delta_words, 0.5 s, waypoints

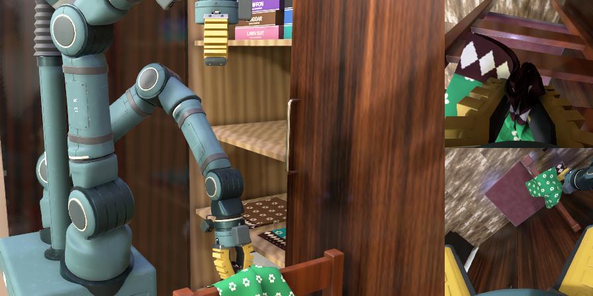R -9 29 820, 0 100 0, 2 0 100, 87. L 30 490 1005, 13 96 -23, 87 0 50, 9. Camera 1441, 0 20 98, 100 0 0

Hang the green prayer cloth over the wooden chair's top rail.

R right 0 L right 2 down 19 near 3 tipaway 0 close 1
